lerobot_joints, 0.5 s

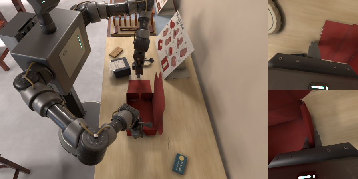R joints 89 32 -116 108 -53 -27 -33, 549 -199 26, 37 9 -92, 24 -97 1, 9. L joints 97 27 -125 118 -58 -8 9, 429 213 25, 0 -1 -100, 23 -97 1, 0. Torso joints 706. Base. Camera 596 -601 1028, -14 56 -82, 97 23 0
{"right_j1.pos": 89.4, "right_j2.pos": 31.6, "right_j3.pos": -115.9, "right_j4.pos": 107.6, "right_j5.pos": -52.9, "right_j6.pos": -27.4, "right_j7.pos": -33.3, "right_grip.pos": 9, "left_j1.pos": 96.7, "left_j2.pos": 27.4, "left_j3.pos": -125.1, "left_j4.pos": 117.7, "left_j5.pos": -58.2, "left_j6.pos": -8.4, "left_j7.pos": 8.9, "left_grip.pos": 0, "t1.pos": 705.9, "forward.pos": 0.0, "left.pos": 0.0, "turn_left.pos": 0.0}

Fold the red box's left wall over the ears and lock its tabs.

{"right_j1.pos": 87.7, "right_j2.pos": 32.4, "right_j3.pos": -116.4, "right_j4.pos": 107.3, "right_j5.pos": -49.6, "right_j6.pos": -30.8, "right_j7.pos": -35.9, "right_grip.pos": 8, "left_j1.pos": 94.2, "left_j2.pos": 24.8, "left_j3.pos": -124.9, "left_j4.pos": 114.1, "left_j5.pos": -57.7, "left_j6.pos": -8.7, "left_j7.pos": 6.7, "left_grip.pos": 0, "t1.pos": 705.0, "forward.pos": 0.0, "left.pos": 0.0, "turn_left.pos": 0.0}
